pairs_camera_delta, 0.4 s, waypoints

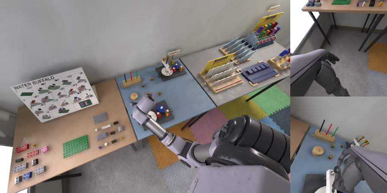R 6 41 815, 0 50 87, 13 -86 49, 9, tips 16 29 108, 22 61 109, 5 45 64, -12 42 57, -28 39 52. L -107 701 524, 54 40 74, 78 9 -61, 96, tips 15 12 123, 26 -105 124, 5 -106 125, -16 -106 122, -40 -102 103. Base. Head -53 60. Camera 855, 0 -50 -87

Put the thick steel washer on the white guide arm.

R: position x=+0 y=+1 z=+5 rotation rx=-0.1 ry=-1.8 rz=+1.4 grip=-9 thumb thumb_x=+1 thumb_y=+5 thumb_z=-2 index index_x=+0 index_y=-3 index_z=-2 middle middle_x=+0 middle_y=+0 middle_z=+0 ring ring_x=+0 ring_y=+0 ring_z=+0 little little_x=+0 little_y=+0 little_z=+0 | L: position x=+0 y=-1 z=+0 rotation rx=+0.0 ry=-0.1 rz=+0.0 | base forward=+0 left=+0 turn_left=+0.0
